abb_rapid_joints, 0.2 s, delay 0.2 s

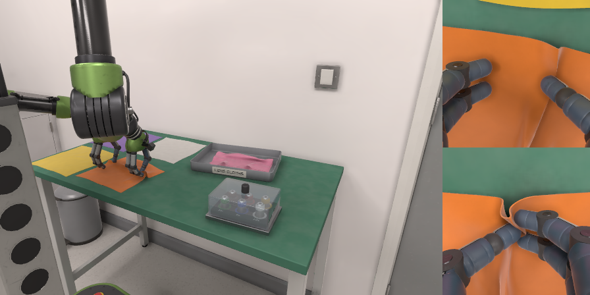R joints -49 -21 103 -34 -56 -121, 303 -40 25, 0 0 -100, -100 -5 0, 0, tips 0 -5 142, 12 7 144, -12 7 144. L joints -30 -30 108 -28 -47 -133, 296 141 25, -1 0 -100, 100 6 -1, 44, tips 0 31 145, 12 -30 147, -12 -30 147. Torso joints 758. Base. Camera -321 -807 469, 78 52 -35, 55 -83 0
T_ROB_R: MoveAbsJ [-49.3,-21.1,102.6,-34.1,-56.5,-120.8], vmax, fine, tool0;
T_ROB_R: g_MoveTo 0.0;
T_ROB_R: Set_thumb [0.0,-4.5,141.6];
T_ROB_R: Set_index [11.5,6.8,144.0];
T_ROB_R: Set_middle [-11.5,7.2,144.4];
T_ROB_L: MoveAbsJ [-29.9,-30.2,108.3,-28.4,-47.3,-133.3], vmax, fine, tool0;
T_ROB_L: g_MoveTo 43.9;
T_ROB_L: Set_thumb [0.0,31.1,145.3];
T_ROB_L: Set_index [11.5,-29.8,146.5];
T_ROB_L: Set_middle [-11.5,-29.9,146.8];
Set_torso [757.6];
Set_base [0.0,0.0,0.0];

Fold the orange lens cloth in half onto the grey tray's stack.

T_ROB_R: MoveAbsJ [-49.4,-21.2,103.9,-33.6,-57.5,-121.6], vmax, fine, tool0;
T_ROB_R: Set_thumb [0.0,10.3,132.7];
T_ROB_R: Set_index [11.5,-5.8,138.2];
T_ROB_R: Set_middle [-11.5,-7.3,137.6];
T_ROB_L: MoveAbsJ [-30.1,-29.8,108.1,-28.2,-47.8,-133.3], vmax, fine, tool0;
T_ROB_L: g_MoveTo 45.4;
T_ROB_L: Set_thumb [0.0,31.9,145.2];
T_ROB_L: Set_index [11.5,-30.3,146.5];
T_ROB_L: Set_middle [-11.5,-30.8,146.9];
Set_base [-0.1,0.0,0.0];
